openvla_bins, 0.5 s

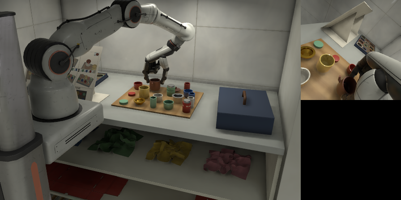R 24 -104 1528, -2 91 41, -97 -11 20, 31, tips 22 29 177, 22 103 178, 9 61 101, -14 57 89, -30 57 80. Base. Camera 580, 0 -92 -40

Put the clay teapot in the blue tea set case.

75 94 143 128 155 140 31 128 129 128 128 127 128 129 128 122 128 129 123 127 129 124 128 128 128
